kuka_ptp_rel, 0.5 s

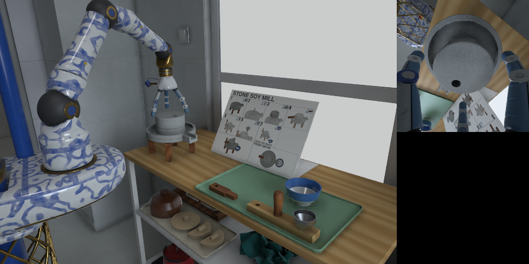R joints -34 34 -5 87 3 59 16, 505 259 206, 1 -1 -100, 97 23 1, 142, tips 0 -82 147, 71 41 147, -71 41 147. Torso joints 551. Base. Camera 20 -918 521, 45 84 -32, 87 -48 -4

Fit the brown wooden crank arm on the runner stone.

PTP_REL {A1 4.11, A2 -2.29, A3 -0.44, A4 -0.21, A5 0.05, A6 2.47, A7 -4.52}
GRIP(123.5)
SET_thumb({thumb_x 0.0, thumb_y 13.1, thumb_z 0.2})
SET_index({index_x -11.6, index_y -6.6, index_z 0.2})
SET_middle({middle_x 12.1, middle_y -7.1, middle_z 0.3})
